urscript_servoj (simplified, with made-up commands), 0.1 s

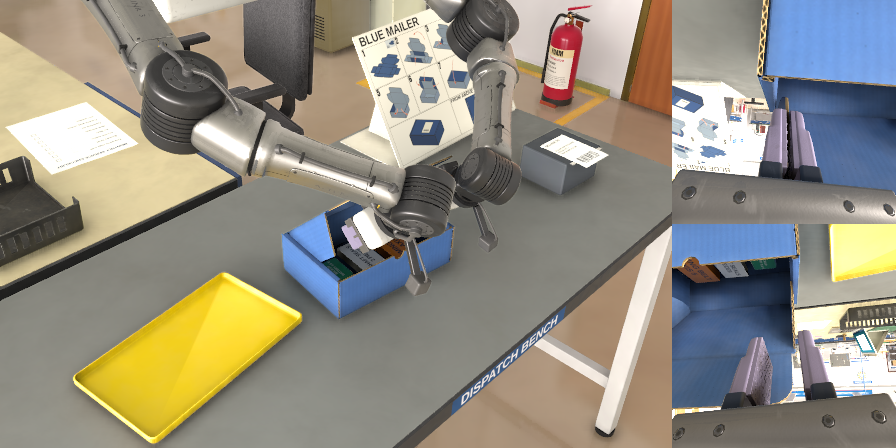R joints 68 11 -94 54 111 -103 -139, 494 -74 1014, -73 4 -68, 2 -100 -8, 27. L joints 53 22 -83 67 93 -105 -141, 420 142 933, -74 3 -67, -11 -99 8, 2. Torso joints 530. Base. Camera 1162 -639 1648, -65 50 -58, 62 78 -2
right: servoj([1.1885, 0.1997, -1.6430, 0.9469, 1.9383, -1.8039, -2.4296])
right: rq_move(181)
left: servoj([0.9174, 0.3830, -1.4445, 1.1765, 1.6310, -1.8314, -2.4615])
left: rq_move(250)
set_torso([0.530])
set_base([0.000, 0.000, 0.0000])

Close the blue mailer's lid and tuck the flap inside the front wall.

right: servoj([1.2350, 0.2206, -1.6258, 1.0716, 1.9160, -1.7536, -2.3034])
right: rq_move(253)
left: servoj([0.9168, 0.3808, -1.4449, 1.1709, 1.6350, -1.8374, -2.4657])
left: rq_move(254)
